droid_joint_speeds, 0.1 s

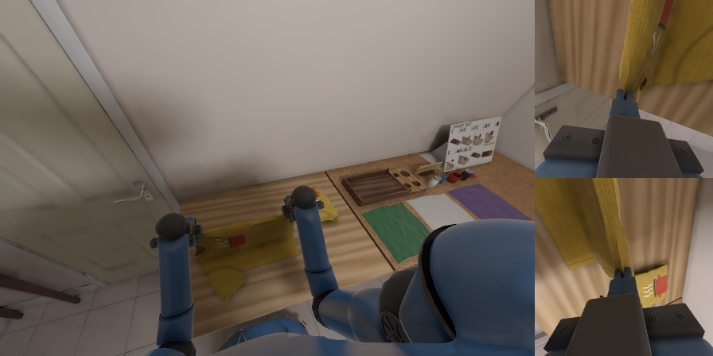R joints 0 5 127 0 -112 -90, 483 -216 170, 34 0 -94, 94 0 34, 3. L joints -9 5 126 -3 -111 -83, 484 165 169, 34 0 -94, -94 1 -34, 3. Torso joints 787. Base. Camera 108 -21 819, 67 -18 -72, -26 -97 0

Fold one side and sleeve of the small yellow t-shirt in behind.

[0.00, -0.21, 0.37, -0.01, 0.08, -0.01, 0.98, -0.06, -0.17, 0.34, -0.05, 0.01, 0.02, 0.98, 0.000, 0.000, 0.000, 0.00]
